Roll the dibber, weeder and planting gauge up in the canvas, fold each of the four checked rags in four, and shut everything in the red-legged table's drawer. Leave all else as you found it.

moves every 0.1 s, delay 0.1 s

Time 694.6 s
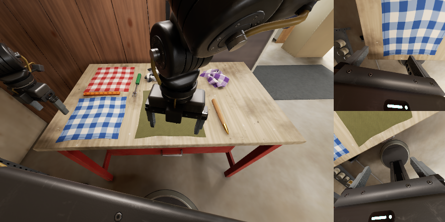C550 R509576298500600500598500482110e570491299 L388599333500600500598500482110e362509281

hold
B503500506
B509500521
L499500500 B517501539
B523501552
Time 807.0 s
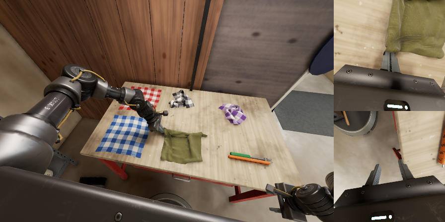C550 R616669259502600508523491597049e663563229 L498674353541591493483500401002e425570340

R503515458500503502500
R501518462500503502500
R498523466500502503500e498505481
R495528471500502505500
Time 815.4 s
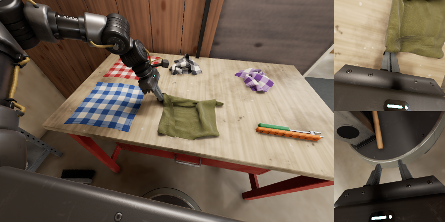C550 R559725202452588500532517593046e633620219 L498602353541591493483500401002e413521334

R474511495
R475511495
R478510496500500501500
R480509496
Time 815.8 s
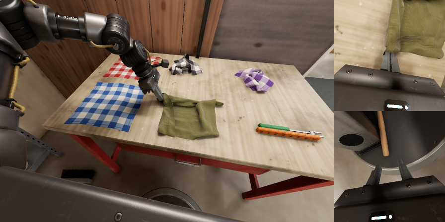C550 R548730200451587500532518593046e625627217 L498602353541591493483500401002e413521334

R486506498
R491504499e492506503
hold
hold
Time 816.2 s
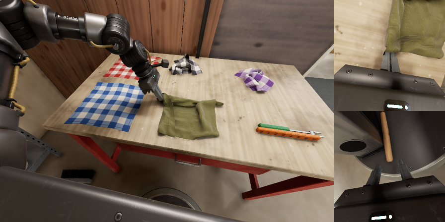C550 R543732199450587500531518593046e621630218 L498602353541591493483500401002e413521334

hold
R499501500500500499500
R497502500500500496500
R495504500500500492500
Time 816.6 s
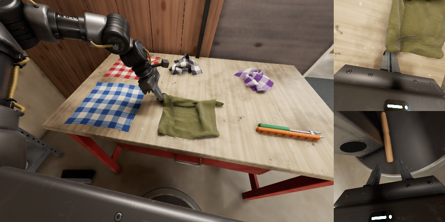C550 R543732199451587500532518593046e620630218 L498602353541591493483500401002e413521334

R493505499500500489497
R492507499500500486500
R491508500500500484500
R492508501500500484500
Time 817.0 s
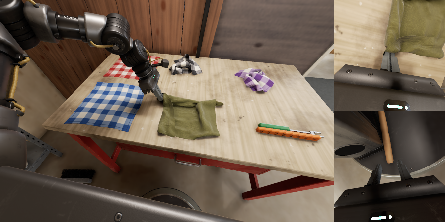C550 R540735199466594500534513593043e613634216 L498602353541591493483500401002e413521334

R492508500500501486500
R494509500500501490500
R495509500500500494497
R498509500500500497497
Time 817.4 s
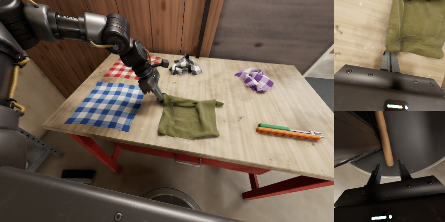C550 R537738199483599500537507593043e605638215 L498602353541591493483500401002e413521334

R498509500500500498497
R498509500
R498509501500500499500
R499509501500500499500
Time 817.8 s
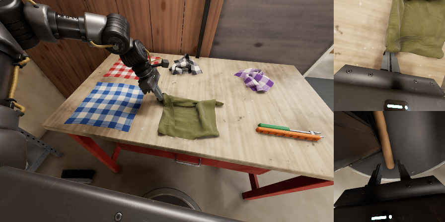C550 R536742199485599500537506593040e602639214 L498602353541591493483500401002e413521334

R498508500500500499500
R498508500500500499500
R499507500e493503503
R500504500
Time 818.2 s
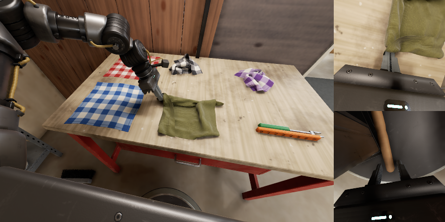C550 R536746199487599500537505593040e599640214 L498602353541591493483500401002e413521334

hold
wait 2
R500500500500500500472
hold
hold
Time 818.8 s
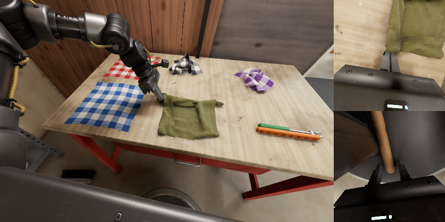C550 R536746199487599500537505593039e598640215 L498602353541591493483500401002e413521334

hold
hold
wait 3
R500499500
R501497501
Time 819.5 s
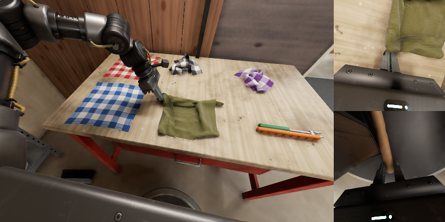C550 R535746199487599500537505593022e598640215 L498602353541591493483500401002e413521334

R502494502
R502492502
R503490503
R504488503
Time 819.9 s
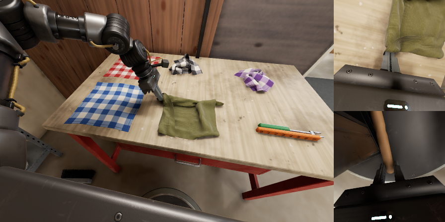C550 R536743200487599500537505593022e601640215 L498602353541591493483500401002e413521334

R506487504
R508488504
R514488504
R520489504
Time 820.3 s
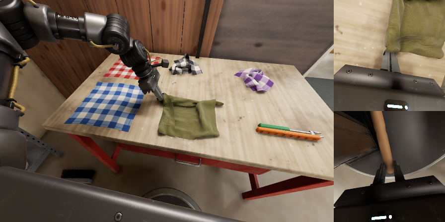C550 R540738201487599500537505593022e607637216 L498602353541591493483500401002e413521334

R526490504500500501500
R529490504501499502500
R531490503e528484506
R532490504
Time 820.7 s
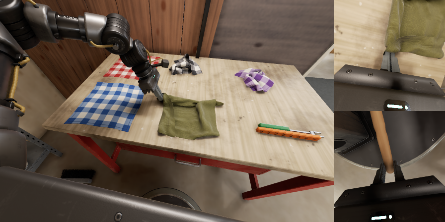C550 R551734203485599500536505593022e618632218 L498602353541591493483500401002e413521334

R532491505500500501500
R533490504500500502500
R533490504
R532490504501500501500
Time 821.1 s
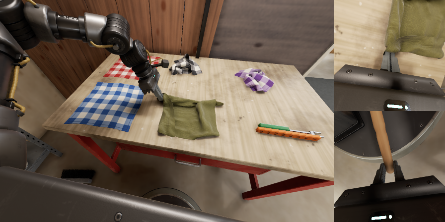C550 R565730205484599500536506593022e629624219 L498602353541591493483500401002e413521334

R532491505501500501500
R532491506501500502500e522479505
R532491506e522479505
R532490508501499501500
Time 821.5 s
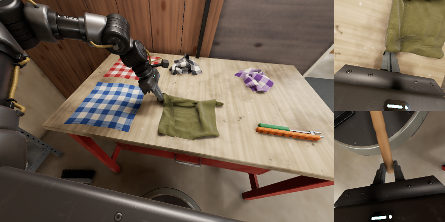C550 R578726207482598502536505593022e638615220 L498602353541591493483500401002e413521334

R531490507501498501500
R531491508
R531492508501499501500
R532491509501499501500
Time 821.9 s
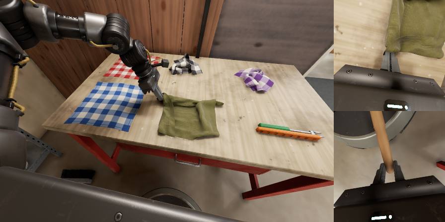C550 R591722211481598502534504594022e646606220 L498602353541591493483500401002e413520334

R532491508501498501500
R531491508
R528492507
R524493507501499501500
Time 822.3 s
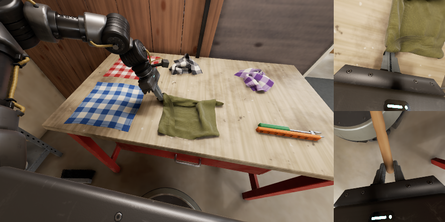C550 R604718214480598503532504595022e652597220 L498602353541591493483500401002e413520334

R516495504
R511497503
R505498502
hold
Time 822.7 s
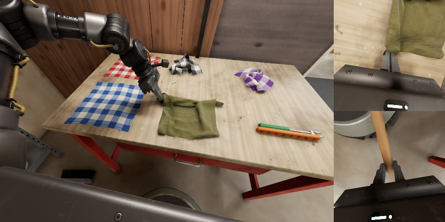C550 R609717215479598504531503595022e653593219 L498602353541591493483500401002e413520334

hold
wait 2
R500499499e499500504
R500497499 L500501500
R500495500e500495502 Le500498501
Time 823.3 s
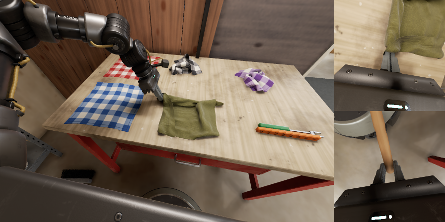C550 R609717215479598503531503595022e653593220 L498602353541591493483500401002e413521335

R500493501e500493500 Le500498502
R500491501e500491500 Le500496502
R499490500e500490500 Le500497502
R499489500e500489500 Le500496502
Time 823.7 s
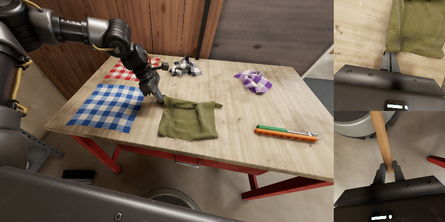C550 R609717215479598503531503595022e653593220 L498606353541591493483500401002e414523335

R500487500e500487500 Le500495503
R500485500e500485500 Le501494503
R500484500e500484500 Le501494503
R500483500e500483500 Le501494503
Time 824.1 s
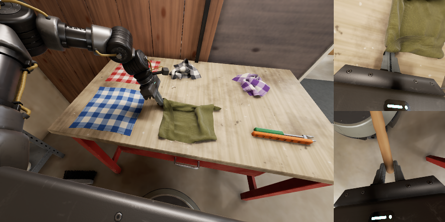C550 R609717215479598503531503595022e653593220 L498612353541591493483500402002e414526337

R500482500e500482500 Le501493504
R500481500e500481500 Le501493504
R500480500e500480500 Le502493504
R500479500e500479500 Le502493504
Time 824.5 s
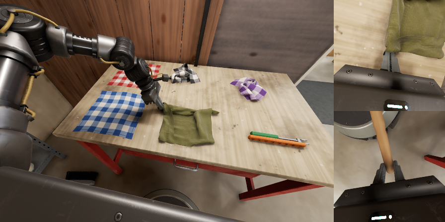C550 R609717215479598503531503595022e653593220 L498619353541591493483500402002e415532338

R500478500e500478500 Le502493503
R500477500e500477499 Le502493503
R500476500e501476499 Le502493503
R500475500e501476499 Le502493503
